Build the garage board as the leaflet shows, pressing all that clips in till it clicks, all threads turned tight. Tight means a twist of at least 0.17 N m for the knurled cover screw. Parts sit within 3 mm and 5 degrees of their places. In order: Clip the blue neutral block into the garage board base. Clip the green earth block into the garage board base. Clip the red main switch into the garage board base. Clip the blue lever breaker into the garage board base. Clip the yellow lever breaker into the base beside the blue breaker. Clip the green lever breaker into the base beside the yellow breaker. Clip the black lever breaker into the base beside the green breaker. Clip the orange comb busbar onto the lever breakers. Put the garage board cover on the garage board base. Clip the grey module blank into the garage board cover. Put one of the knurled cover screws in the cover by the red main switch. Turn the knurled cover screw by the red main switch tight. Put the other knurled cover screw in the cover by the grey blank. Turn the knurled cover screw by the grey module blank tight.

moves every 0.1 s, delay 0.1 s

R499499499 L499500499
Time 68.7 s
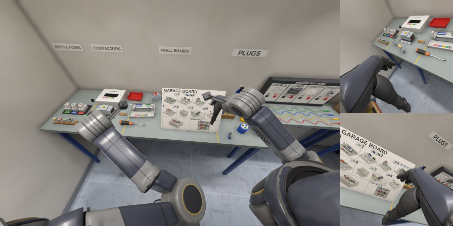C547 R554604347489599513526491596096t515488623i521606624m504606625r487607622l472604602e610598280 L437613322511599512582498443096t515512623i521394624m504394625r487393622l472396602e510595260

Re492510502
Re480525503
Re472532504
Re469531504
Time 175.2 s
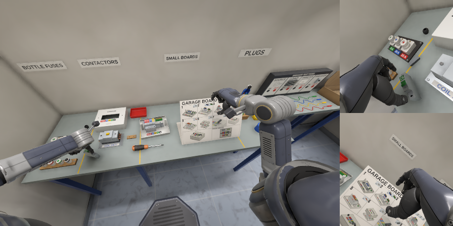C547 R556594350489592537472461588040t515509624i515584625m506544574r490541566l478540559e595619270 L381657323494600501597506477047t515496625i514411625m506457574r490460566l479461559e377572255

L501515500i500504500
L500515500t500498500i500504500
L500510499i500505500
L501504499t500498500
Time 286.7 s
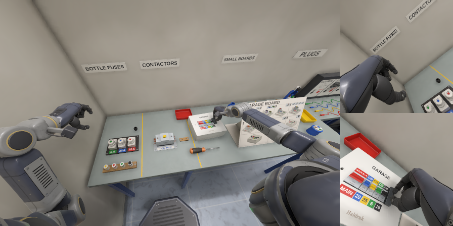C547 R580654378500600503480497598000t516536623i517555624m506544573r490540565l479539558e616584282 L416594328500592539500539408032t515485625i515422626m507456574r490460566l478461559e417626252

hold
hold
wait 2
R500501499
hold
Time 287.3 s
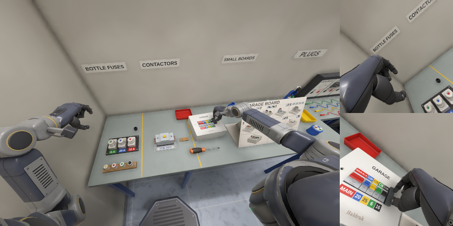C547 R580654378500600503480497598003t515534624i516560625m506544574r490540566l478539559e616584282 L416594328500592539500539408032t515485625i515422626m507456574r490460566l478461559e417626252

R499501499
R499501499
R499501498
R500502498
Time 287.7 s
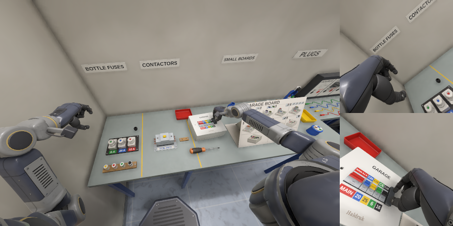C547 R580655378500600503480497598003t515534624i516560625m506544574r490540566l478539559e616584282 L416594328500592539500539408032t515485625i515422626m507456574r490460566l478461559e417626252

hold
R500503499t501499500
hold
hold
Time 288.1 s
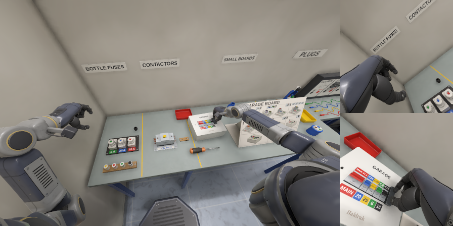C547 R580655379500600503480497598003t515534624i516560625m506544574r490540566l478539559e616584282 L416594328500592539500539408032t515485624i515422626m507456574r490460566l478461559e417626252

hold
R499507497
R499511496i500501501
R500515496t501501500i500500501
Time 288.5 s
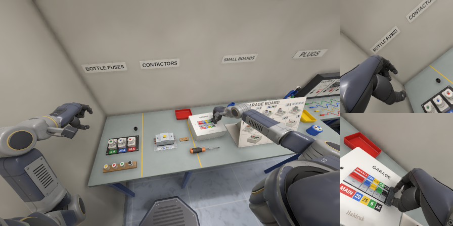C547 R580655379500600503480497598004t515533624i516560625m506544574r490540566l478539559e616585282 L416594328500592539500539408032t515485625i515422626m507456574r490460566l478461559e417626252

R499519496t501507499i501493498m500500498r500500499l501500499
R499523495498500500500t501513496i502487495m500500497r500500497l501500497e496507502
R499527495t502510497i502488496m500500497
R500528497t503506499i501494498m500500497r500500497
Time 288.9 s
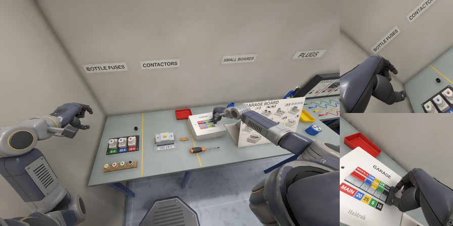C547 R580656379499600504480496598000t513539622i517553623m506544572r490540564l479540557e617586284 L416595329500592539500539408032t515485625i515422626m507456574r490460566l478461559e418627254

R500527500t503506499i500496499m500500497r500500497l501500498
Rt503509498i501493497m500500497l501501498 L502501506
R500526500m500500497r500500497l500500498
R501520501t504508499i501494498m500500497r500501497l500500498
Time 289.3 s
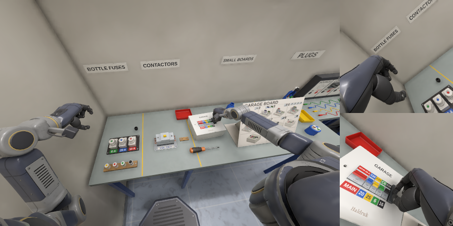C547 R580656380499600504480496598000t513540621i517552623m507544569r490540561l479540555e617586285 L416595329500592539501539408032t515485624i515422626m507456574r490460566l478461559e418627254

R501513503t504506499i501497499m500500497l500500498
R501507504t503504500i500498500m500500497r500501498l500501498
R500502504t503501500i500501500m500500497r500501498
R500502503t502492503i498509503m500500506r500499506l500499505
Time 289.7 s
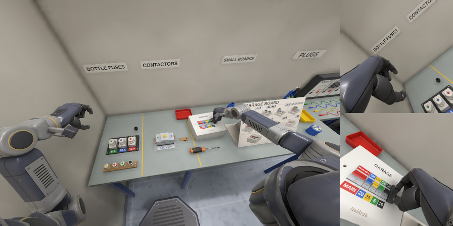C547 R580656378500600502480498598000t514540622i517551623m507544566r490541558l479540553e616585283 L416595329500592539500539408032t515485625i515422626m507456574r490460566l478461559e418627253

Rt502492503m500499507r500499506
Rt502492503
Rt501492502i499504501r500500502
R500503497t501489501i499506500m500500502r500500502l500500502
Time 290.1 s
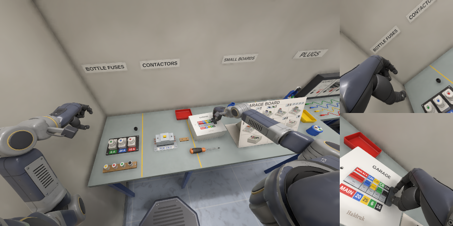C547 R580655379499600502480497598000t515536624i516558625m507543571r490540563l478539557e616585282 L415595328500592539500539408032t515485625i515422626m507456574r490460566l478461559e417626252

R500500497t501479501i499515500
R500498498t502468499i500525499m500500502r500500502
Rt501465497i500523499
R499498499t500483498i500512500
